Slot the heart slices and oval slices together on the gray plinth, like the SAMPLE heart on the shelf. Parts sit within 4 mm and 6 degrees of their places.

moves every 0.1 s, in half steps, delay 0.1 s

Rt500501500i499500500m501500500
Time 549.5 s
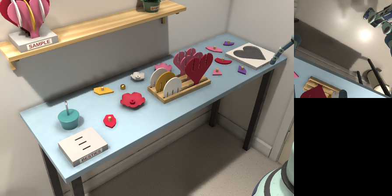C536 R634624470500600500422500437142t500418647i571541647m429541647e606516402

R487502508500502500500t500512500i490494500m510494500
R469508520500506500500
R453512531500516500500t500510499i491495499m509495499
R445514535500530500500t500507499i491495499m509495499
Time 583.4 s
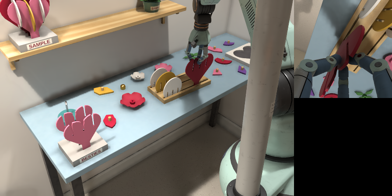C536 R559655535500600500444500583011t500489647i513508646m488508646e570540466

Rt500514491i480488487m521487487
Rt500520487i476485482m525485481
Rt500520487i483487487m518486486
Rt500519488i481487485m519486484
R500492500
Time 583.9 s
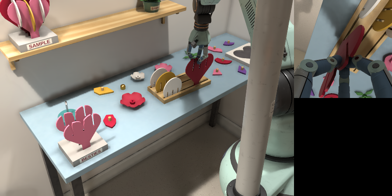C536 R559655535500600500444500583001t500490646i506506643m495506644e570540466

R500482500
R500464500
R500448500
R500430500
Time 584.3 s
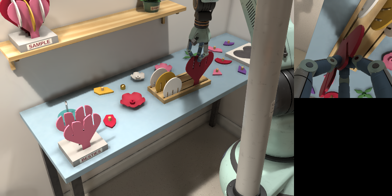C536 R559651535500600500444500583001t500490646i506506643m495506644e571538465

R500424500
R500452500
R500484500
hold
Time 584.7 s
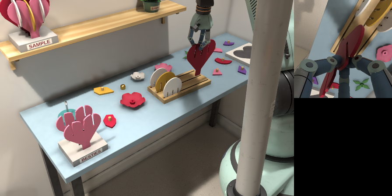C536 R559637534500600500444500583001t500490646i506506643m495506644e572533459

hold
R497476498
R491452492
R474434478
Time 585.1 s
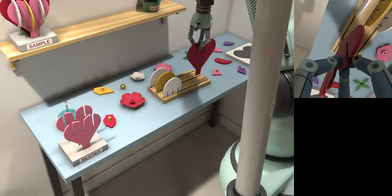C536 R558635534500600500444500583001t500490646i506506643m495506644e572532459

R455428463
R440434450
R428446442
R420458436498498499500
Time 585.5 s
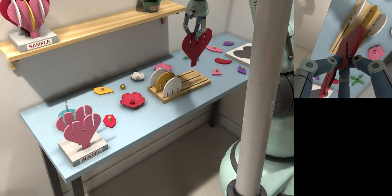C536 R550621527500600500444500583001t500490646i506506643m495506644e570525449

R418468433
R416476431
R414482430498498499500
R416488431
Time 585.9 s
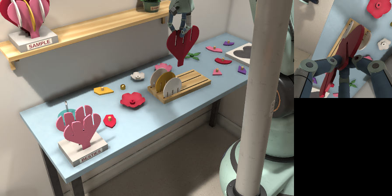C536 R532613512501600500443501582001t500490646i506506643m495506644e566520439

R414490430
R416492431
R414494430497498501500
R416496431
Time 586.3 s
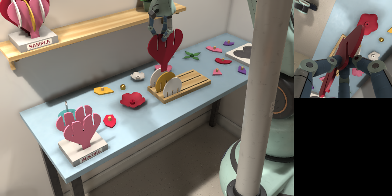C536 R513611497502600500442501582001t500490646i506506643m495506644e562519433

R414498430
R414500430500498500500
R414502430
R413502429497498501500
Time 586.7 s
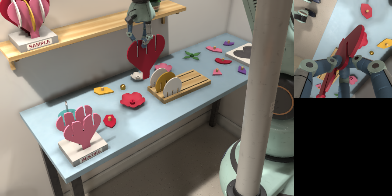C536 R495611482503600499441502581001t500490646i506506643m495506644e556520429

R414500430497498501500
R414500430
R416500431
R414500430500498500500
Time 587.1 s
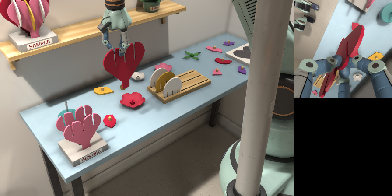C536 R476611466503600498440503580001t500490646i506506643m495506644e547523427

R416500431498498499500
R414502430
R415502433
R419502434
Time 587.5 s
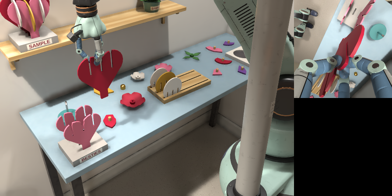C536 R458611451504600498439504580001t500490646i506506643m495506644e535530424

R426502438
R440504450
R456504465
R478502483
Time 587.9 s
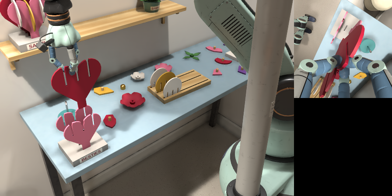C536 R442611438504600498439504579001t500490646i506506643m495506644e523538420

hold
hold
hold
R500524500
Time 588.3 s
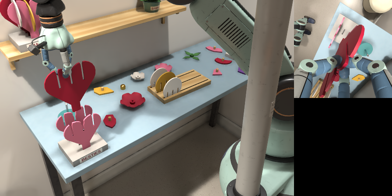C536 R439612435504600498439504579001t500490646i506506643m495506644e521540419

R500550500
R499576502
R499592502
R500598500
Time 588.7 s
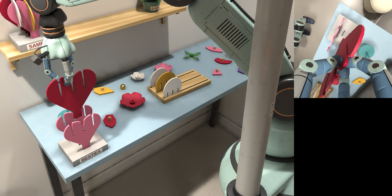C536 R439622435504600498439504579001t500490646i506506643m495506644e520542419

R501592498
R503572499
R500550500
R500528500
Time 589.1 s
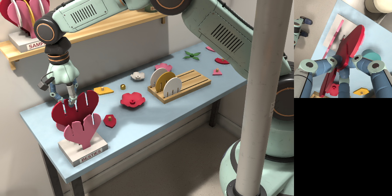C536 R439639435504600497440504580001t500490646i506506643m495506644e516547421

R500512500
R500502500
hold
hold
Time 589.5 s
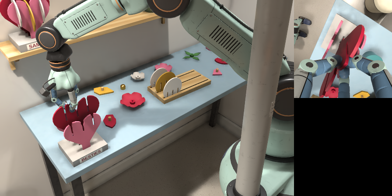C536 R439645436504600498440504580001t500490646i506506643m495506644e515548421

R500508500
R501518498
R501520498
R500516500
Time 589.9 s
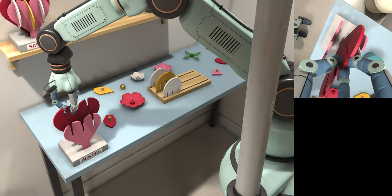C536 R439647435504600498440504580001t500490646i506506643m495506644e515549421

R500512500
R500510500
R500510500
R500508500
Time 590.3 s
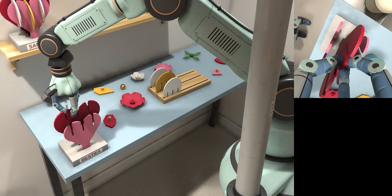C536 R439650435504600498439504580001t500490646i506506643m495506644e514550421

hold
R500504500500498500500
hold
hold
